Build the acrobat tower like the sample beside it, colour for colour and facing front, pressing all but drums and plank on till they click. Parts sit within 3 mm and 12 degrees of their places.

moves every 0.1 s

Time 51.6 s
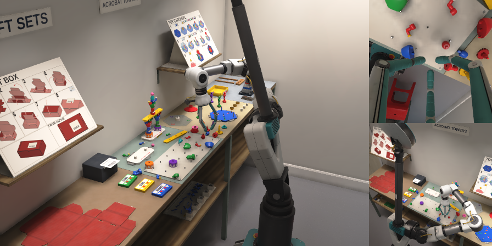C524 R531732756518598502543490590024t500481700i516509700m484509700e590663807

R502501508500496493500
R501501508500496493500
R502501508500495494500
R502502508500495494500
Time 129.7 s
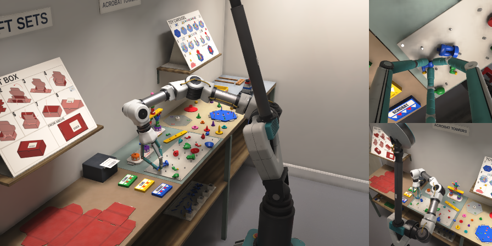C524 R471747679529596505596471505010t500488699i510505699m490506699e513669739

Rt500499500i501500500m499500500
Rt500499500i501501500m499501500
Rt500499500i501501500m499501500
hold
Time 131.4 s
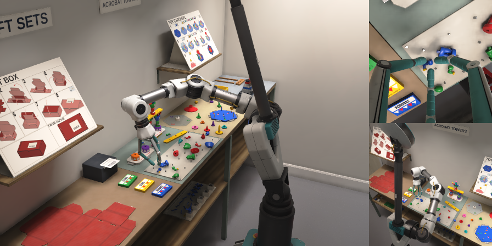C524 R468741682527596505596473509020t500483700i514508700m486509700e514667739

R483485542498483506500m499500500
R482488551498479508500
R480491557498477509500
R481494560498475509500
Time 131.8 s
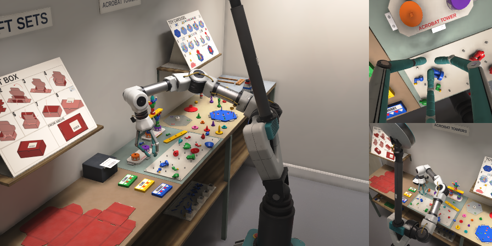C524 R461738697518598507594481530020t500483700i514508699m486509699e517663747

R481496562499475508500
R481498562500474508500
R480498563500474508500
R481500562501474508500
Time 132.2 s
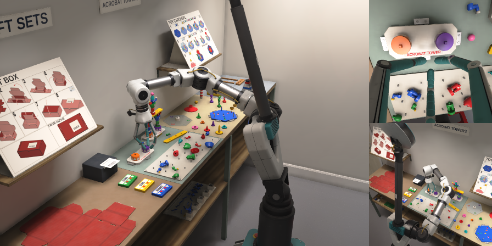C524 R455737717507599509583489554020t500483700i514508699m486509699e523663759

R481501562502474508500
R481503562503475508500
R481505560503476508500
R483508556503477507500
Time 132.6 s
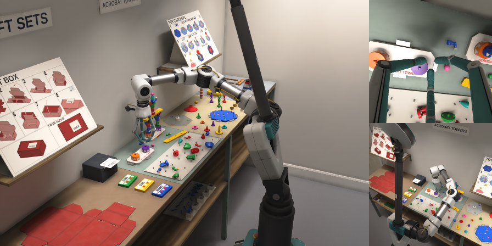C524 R448738736496599512567494574020t500483700i514508699m486509699e528664769

R485511547503481506500e512510522
R489513535503486504500e508509515
R492512523502491503500
hold
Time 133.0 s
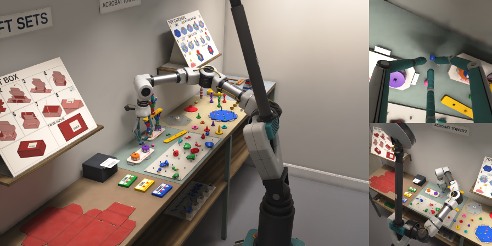C524 R444742747490599513556494583020t500483700i514508699m486509699e532666775

hold
hold
hold
hold
R500508500501500500500
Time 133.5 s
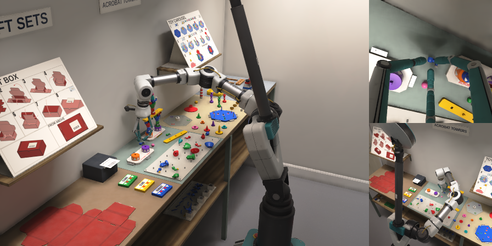C524 R443743748489599513555495584020t500483700i514508699m486509699e532667776

R500515501
R499521502
R499521502
R500514501
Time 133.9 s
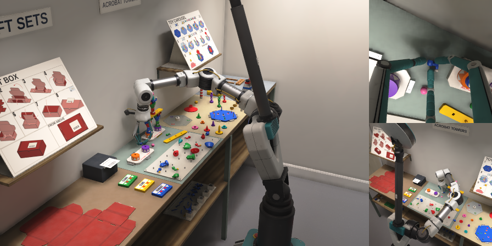C524 R443749749490598514555494584020t500483700i514508699m486509699e532670776

R500507500
hold
Rt500503500i498499500m501499500
Rt500505500i497498501m503498501
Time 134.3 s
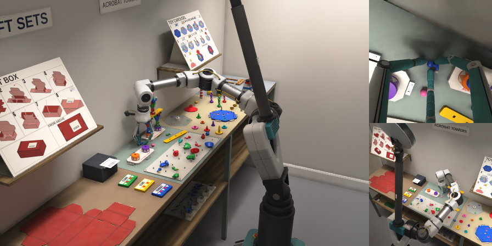C524 R443750749489598514555494584018t500485700i513508699m486508699e532670777

Rt500505500i497498501
Rt500505500i496497500m503498501
Rt500501500i498499499m504497500
Ri499499499m504497500
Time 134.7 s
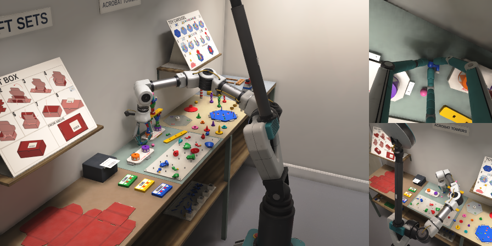C524 R443750749490598514555494584012t500488700i511507700m490507700e532670777

Rt500505499i494496498m504497499
Rt500509497i489493496m507495497
hold
Rm507495497
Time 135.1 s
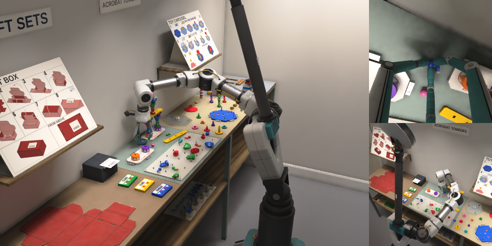C524 R443750749489598514555494584009t500490699i511507700m491506699e532670777

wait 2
R501497499
R501492499
R503485498
R506477494500502500500t500505498i493495497m505497498
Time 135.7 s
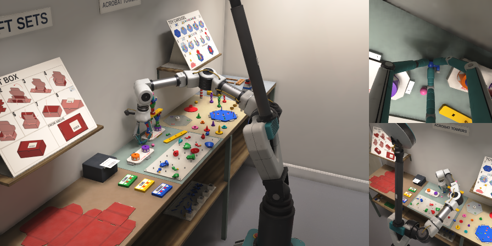C524 R443748749490598514555494584009t500490699i510507700m491506699e532670777

R514472485500505501500
R523471475500508501500
R534474464500512502500
R542479455500515502500e509477498
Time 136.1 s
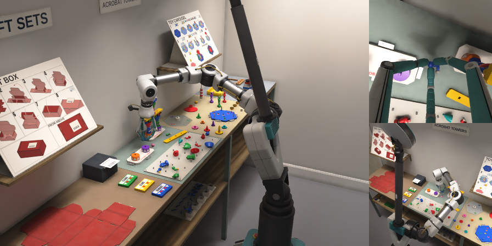C524 R450740742489598515562495579010t500490699i510507700m491506699e534665777

R548486449500518502500
R551491447500519502500
R552496446500519502500
R552499446500519503500
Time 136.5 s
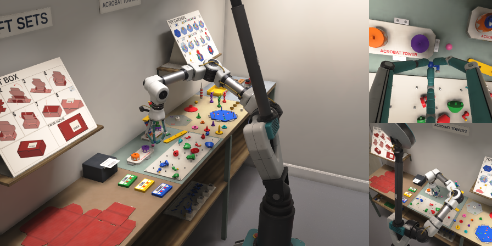C524 R465738726489598517576497565010t500490699i510507700m491506699e537658776

R553501446500519503500i494494498
R553503446500520503500e495484483
R553505446500520503500e493485479
R551507446500519503500e491484475
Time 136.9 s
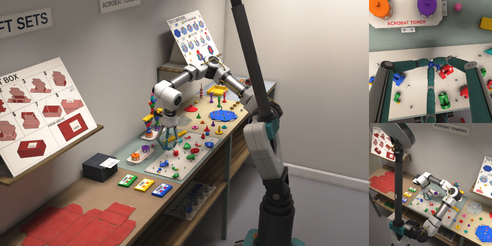C524 R480739710489597519587500549010t500490699i511506700m491506699e536652771

R548510450500518503500e489488474
R543513455499516502500e489491476
R534515465499513502500
R525517475499509501500t500505499i492495497m504496498
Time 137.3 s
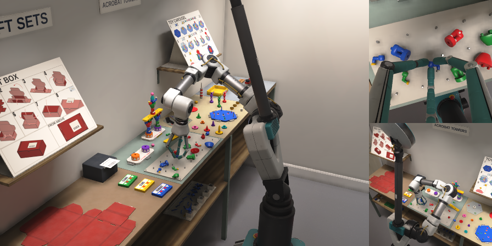C524 R493743697489597521594503534010t500490699i511506700m491506699e532648762

R515518485
R508518492t500504499i494496498m503497499
R503513496500501500500t500502499i498499499m501500499
Rt500500499i501500500m500501500
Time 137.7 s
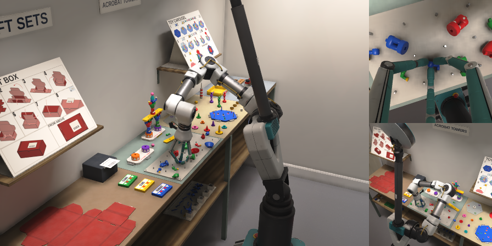C524 R495748695490597521595503531011t500489700i511507700m490507699e530649759

R501503499t500499500i502501500m499501500
Rt500498500m498501500
Rt500498500i502501500
Rt500497500i503501500m497502500
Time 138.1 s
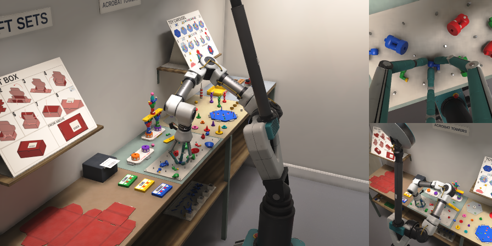C524 R496748695490597521595503531015t500487699i514508700m489508699e530650759

Rm497502500
Rm497502501
Rm497502501
hold
Rm497502501
hold
Rm497502501
Rm496502501
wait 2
R501495498
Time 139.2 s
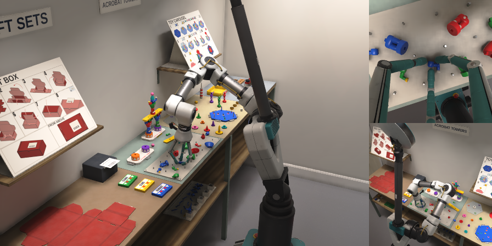C524 R495748695490597521595503531020t500485700i516508700m487509699e530650759

R501490497
R502485496m497501501
R502482496t500499500m501498500
R501481500500503501500i499500500m502498500
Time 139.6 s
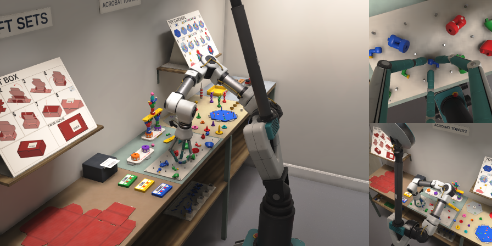C524 R496744694490597521595503531022t500484700i516508700m484509700e531648759

R499481507499506501500t500499500i499500499
R497482518498511502500
R495485529498515503500
R493488538497519504500
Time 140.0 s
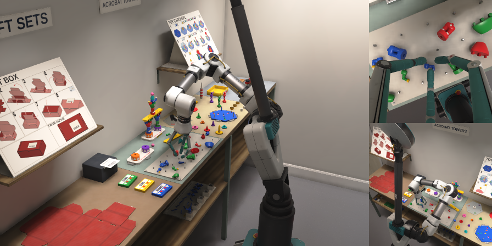C524 R495739700490597520598506520020t500484700i515508699m486509700e534646763

R491491545497522505500e526500534
R490493549496524505500
R489494551496526505500
R489496552496526505500
